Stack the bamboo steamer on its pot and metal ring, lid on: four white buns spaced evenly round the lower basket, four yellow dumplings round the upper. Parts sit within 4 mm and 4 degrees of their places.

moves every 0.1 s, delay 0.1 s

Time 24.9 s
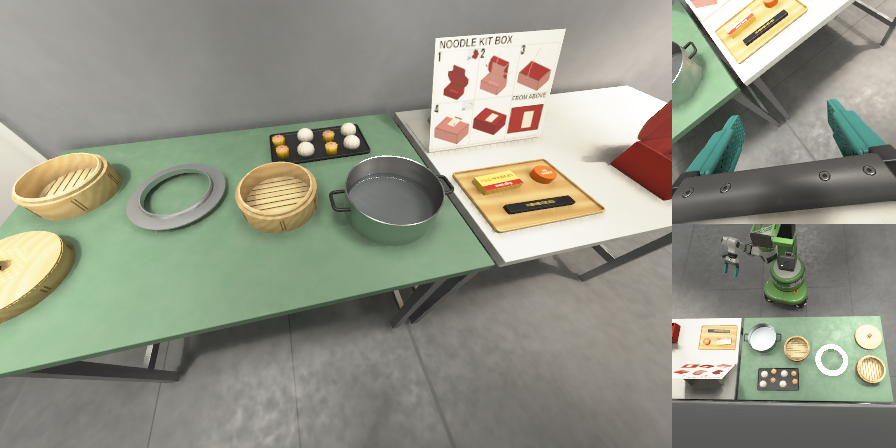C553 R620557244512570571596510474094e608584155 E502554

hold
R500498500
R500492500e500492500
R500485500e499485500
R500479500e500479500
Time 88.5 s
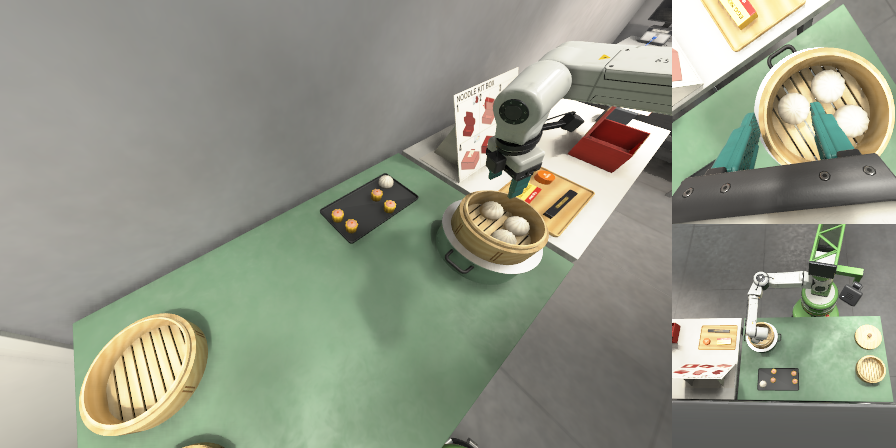C553 R599593354541590512528500404059e626521283 E476552

R474505527501481499500
R474506527501481498500
R475506527501482498500
R475507527501482499500
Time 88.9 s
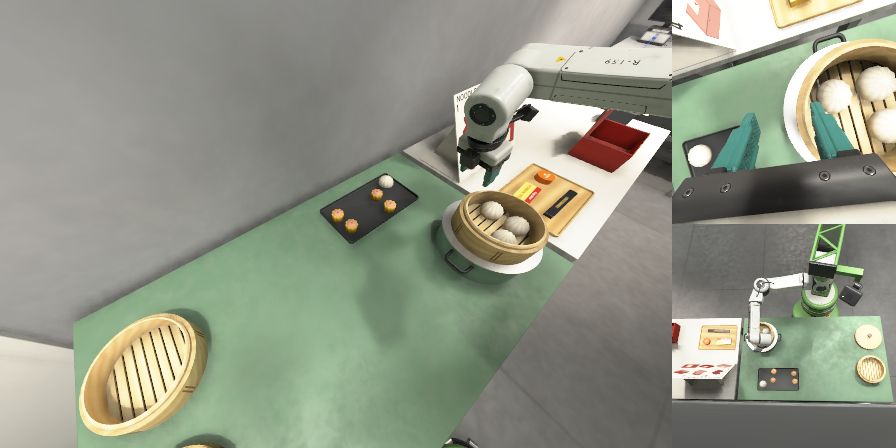C553 R588596366538589524554499416059e619522291 E476552

R474509527502481500500
R473510526502481500500
R474510526502481499500
R475511526502481499500
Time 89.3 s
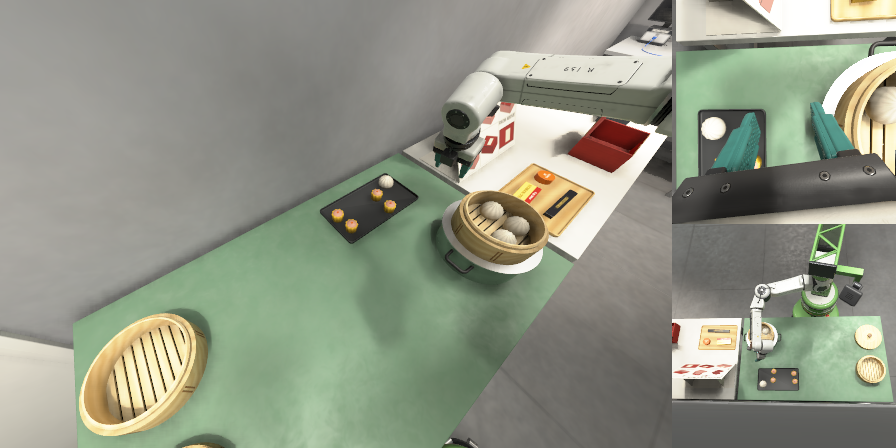C553 R576600377531588536575500434059e613525297 E476552

R475512525501481499500
R474513524501481499500
R474514524502481500500
R475515524502482500500
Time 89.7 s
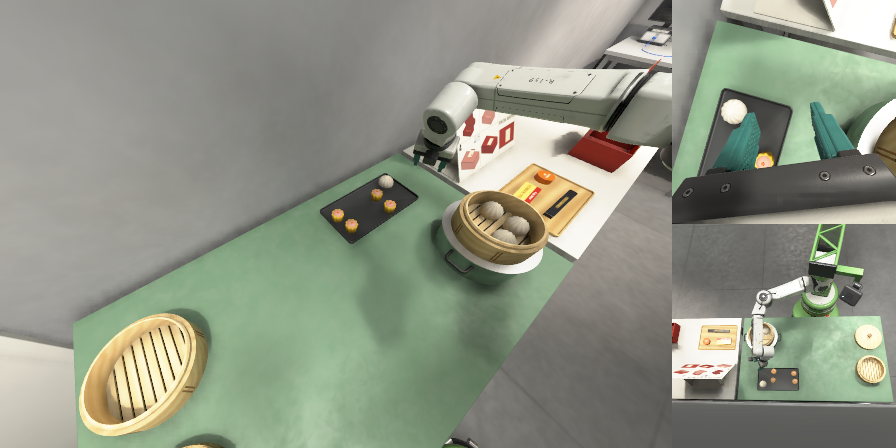C553 R565605389521587544591499459059e606530302 E476552

R476516524502482500500
R475517523502481500500
R476519523502481500500
R474523524502482500500
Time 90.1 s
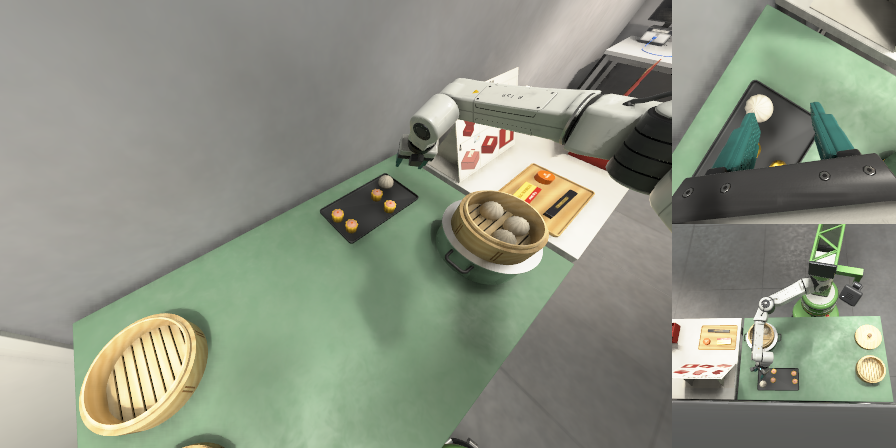C553 R554613399508586550599500485059e598537306 E476552

R474527524502484501500
R479526519502490501500
R487522513501495500500
R493512506
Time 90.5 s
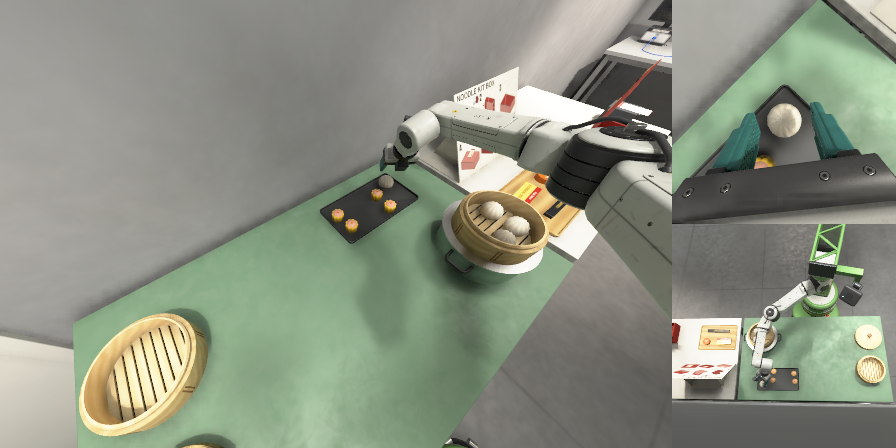C553 R544624408498585553600500505059e587547309 E476552

hold
hold
hold
R501509500500505501500
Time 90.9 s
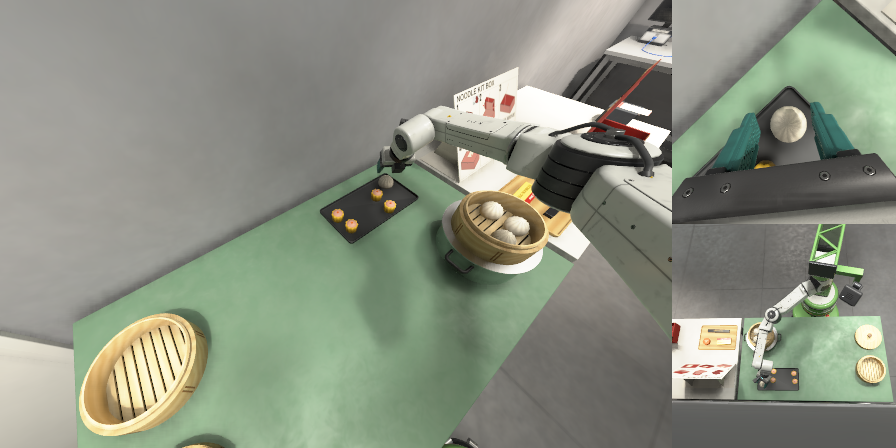C553 R543626409497585553600500506059e584549310 E476552

R501518500500508501500
R500526500500507500500
R501527501501505500497
R501523500500503500496
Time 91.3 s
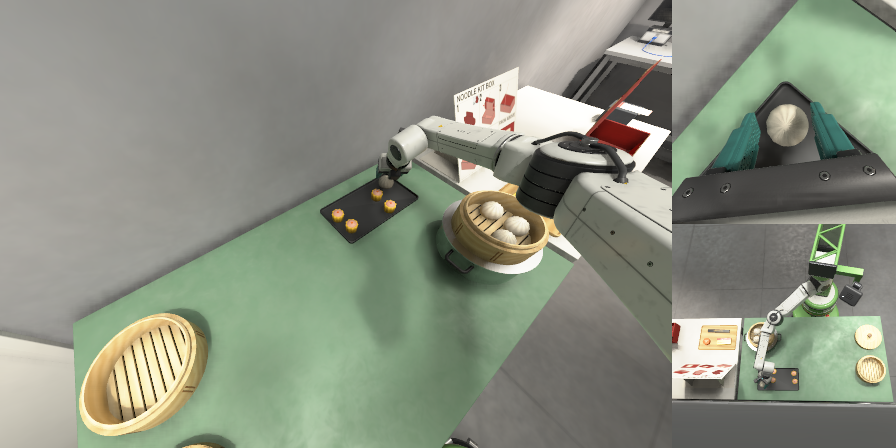C553 R544634409501585553600500497059e580553310 E476552

R501514500
R500506499
hold
R500500500500500500497
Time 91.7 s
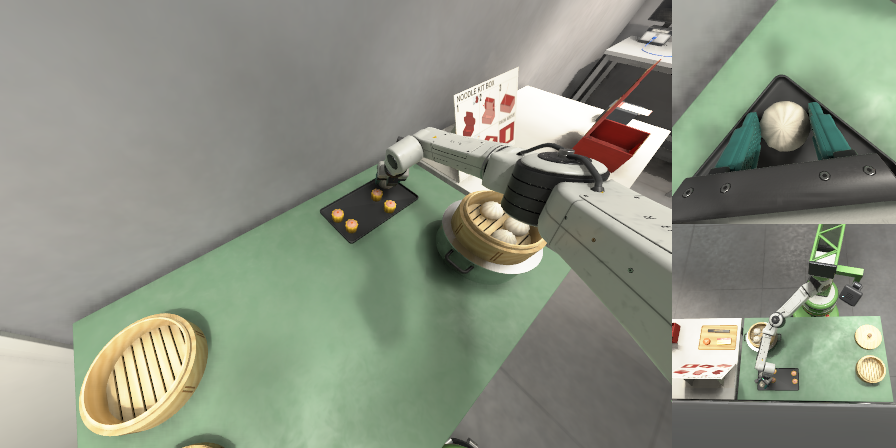C553 R544640409502585553600500495055e576557310 E476552

hold
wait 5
R500499500500500500497
R500499500500500500496
R500500500500500500509
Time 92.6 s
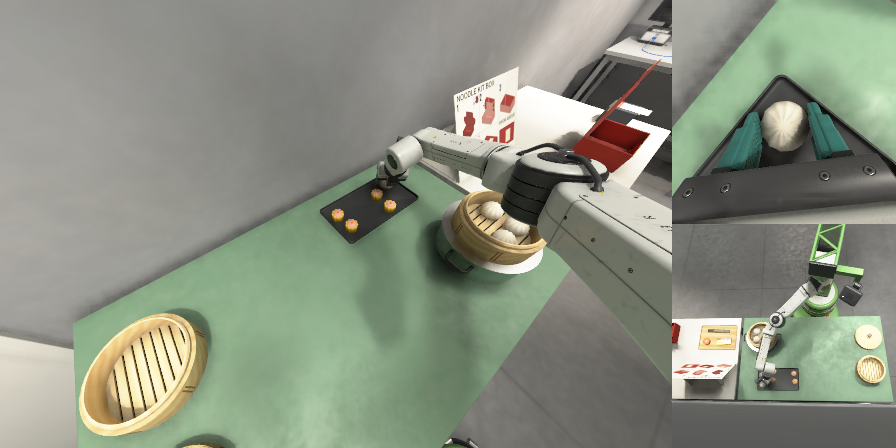C553 R544640409502585553600500495052e576557310 E476552

hold
R500499499500500500497
hold
R500498500
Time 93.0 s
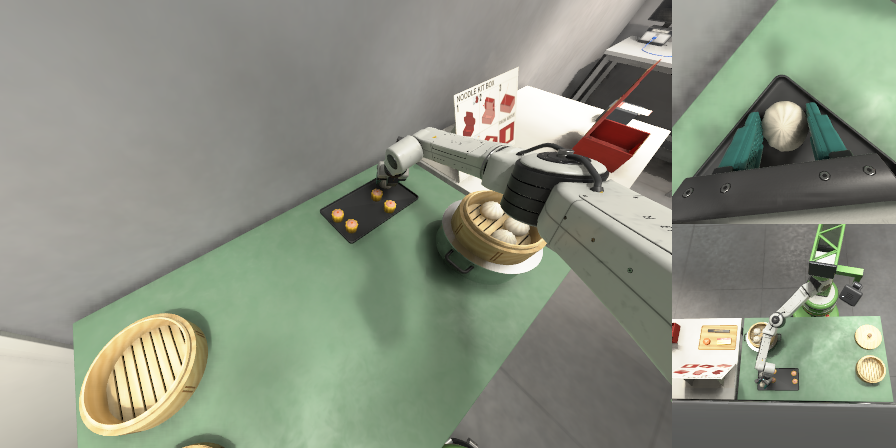C553 R544640409502585553600500495051e576557310 E476552

R500498501500500500509
hold
R500499500
hold
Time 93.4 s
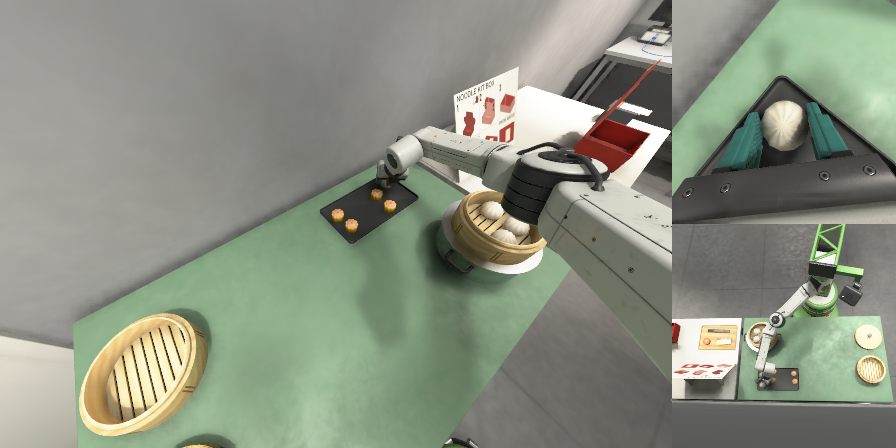C553 R544639409502585553600500495051e576557310 E476552

hold
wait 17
R500491499
R501481498501499500500
R505470493500495500500
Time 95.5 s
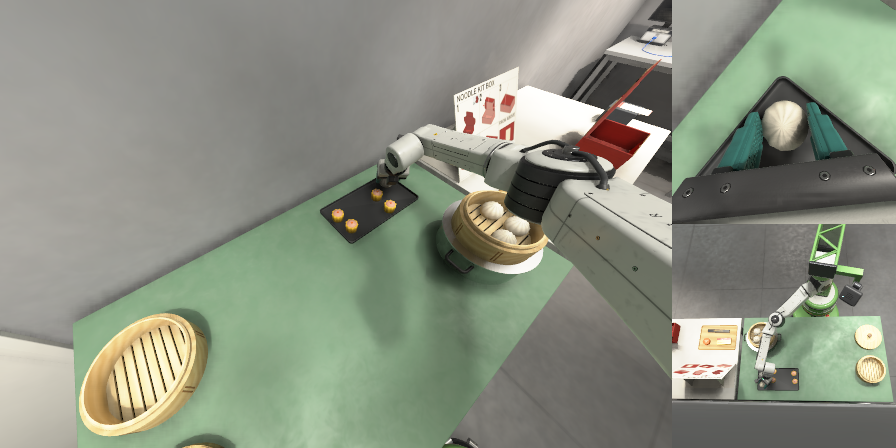C553 R544637409502585553600500495051e577556310 E476552

R509464486500491500500
R512464482500486500500
R512470479499483500500
R513475478499482500500
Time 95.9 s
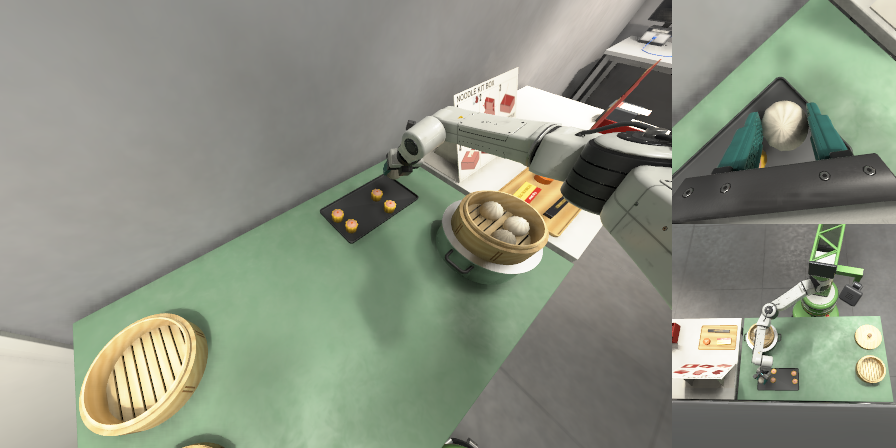C553 R548622403494585553599500511051e592547307 E476552

R514477476500481500500
R515478475500481501500
R515479475499481501500
R515481474499481500500
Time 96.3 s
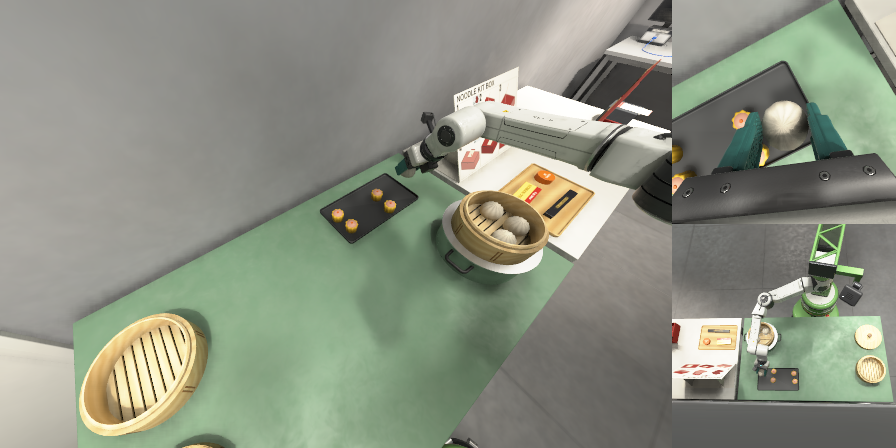C553 R554613393480585549593500537051e609544298 E476552

R516482473500481500500
R517483472500481501500
R517484472500481501500
R517485472500481500500
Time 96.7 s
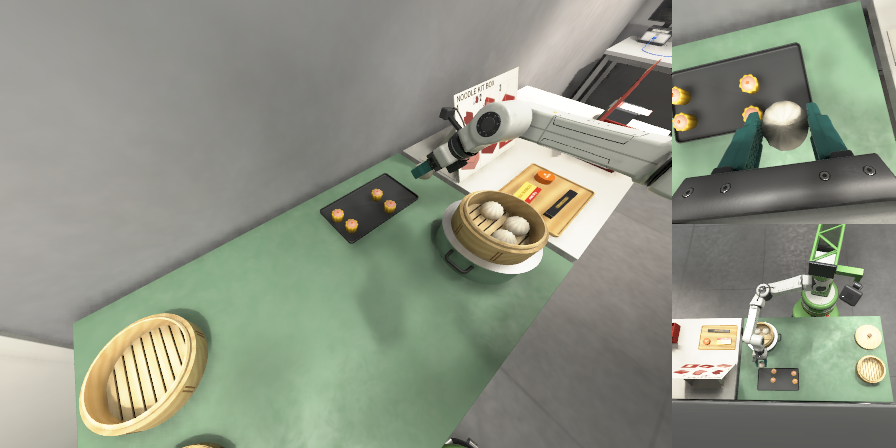C553 R561605381467585542579500562051e621544287 E476552

R517486471500481500500
R518487470499481501500
R519488470499481501500
R519489470500481500500
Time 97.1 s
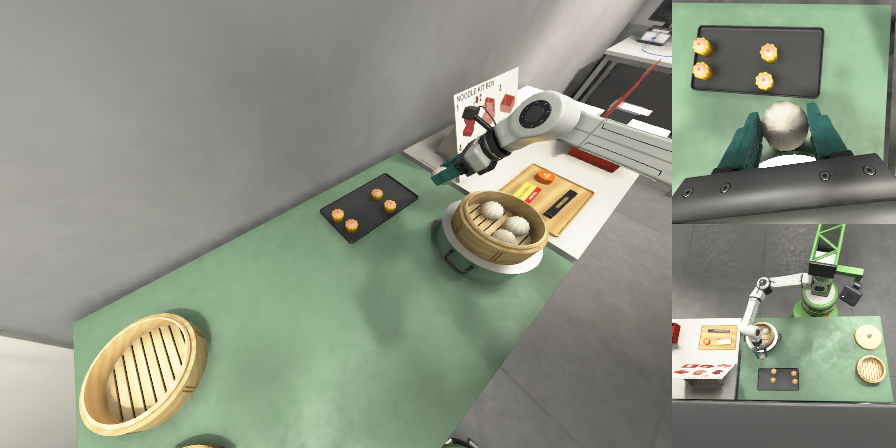C553 R569599368457585531559500581051e629545277 E476552

R519491469500481500500
R519493469499481500500
R520495468499481500500
R522499466500482501500
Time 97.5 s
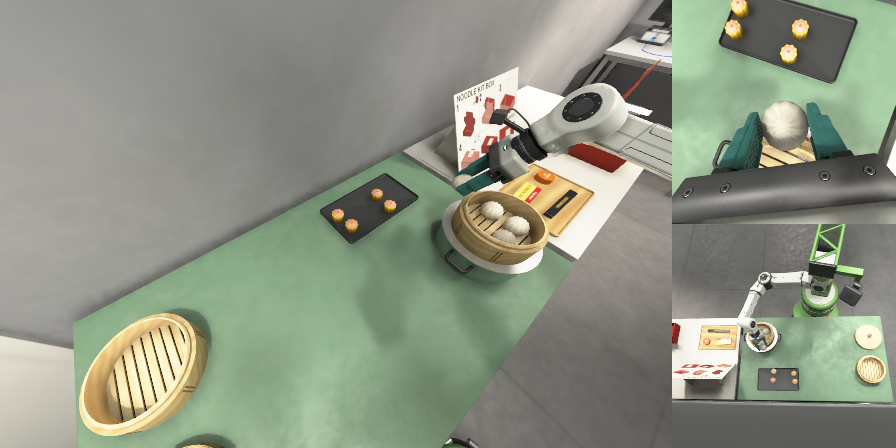C553 R577596355451585518534500594051e634546268 E476552

R524503465500484501500
R520508470499489500500
R514511479499495500500
R507508489500498500500
